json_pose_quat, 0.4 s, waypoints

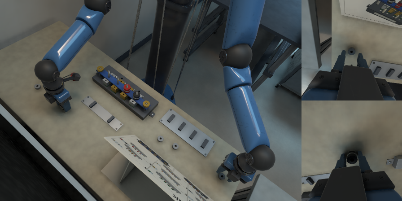R 504 -231 820, 0 0 -100, -25 -97 0, 39. L 476 488 840, 0 0 -100, -25 -97 0, 39. Base. Camera 787 203 1588, -53 -12 -84, -41 90 13
{"right": {"position": [0.504, -0.231, 0.820], "rotation": [0.000, 0.992, -0.125, -0.001], "gripper": 0.039}, "left": {"position": [0.476, 0.488, 0.840], "rotation": [0.001, 0.992, -0.124, 0.000], "gripper": 0.039}, "base": [0.000, 0.000, 0.000]}

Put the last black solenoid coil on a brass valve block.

{"right": {"rotation": [0.001, 0.992, -0.126, 0.000], "gripper": 0.019}, "left": {"rotation": [0.002, 0.992, -0.124, 0.001]}}
